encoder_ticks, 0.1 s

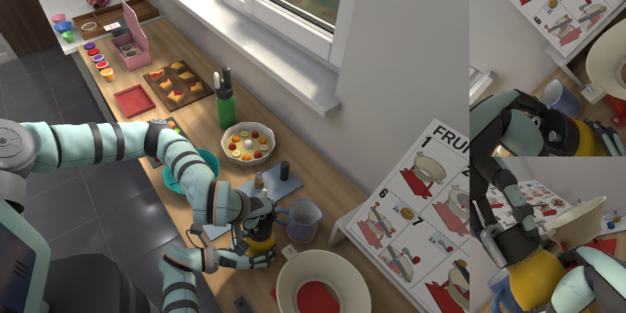R joints 58 -1 -92 71 12 -109 -134, 485 126 896, 79 57 -25, 58 -81 0, 61, tips 13 4 104, 18 77 105, 3 78 105. L joints 55 35 -50 111 81 -139 141, 484 122 976, -2 -1 -100, -90 -43 2, 52, tips 12 -7 105, 17 -72 105, 3 -72 105. Torso joints 302. Base. Camera 407 -190 1594, 8 65 -76, 98 -21 -7
2711,2032,1004,2853,2182,805,522,61,13,4,104,18,77,105,3,78,105,2673,2447,1482,3307,2966,463,3652,52,12,-7,105,17,-72,105,3,-72,105,302,0,0,2048

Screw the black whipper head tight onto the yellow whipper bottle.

2712,2032,1004,2851,2182,806,522,46,15,46,94,16,48,102,3,61,103,2658,2461,1493,3319,2919,537,3542,38,15,-34,100,17,-55,103,4,-62,104,302,0,0,2048
